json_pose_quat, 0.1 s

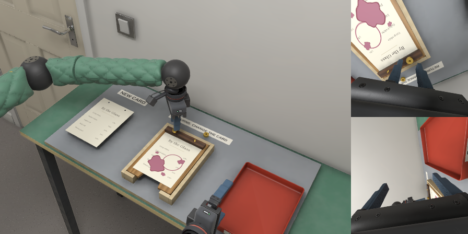R 770 -305 181, 93 34 -16, -15 -5 -99, 110. L 886 58 107, 0 0 -100, 41 91 0, 34. Base. Camera 331 -679 1026, 43 57 -69, 80 -60 0
{"right": {"position": [0.770, -0.305, 0.181], "rotation": [0.533, -0.622, 0.437, -0.372], "gripper": 0.110}, "left": {"position": [0.886, 0.058, 0.107], "rotation": [0.001, 0.211, 0.978, 0.002], "gripper": 0.034}, "base": [0.000, 0.000, 0.000]}

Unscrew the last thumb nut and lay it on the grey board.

{"left": {"rotation": [0.000, 0.455, 0.890, 0.001]}}
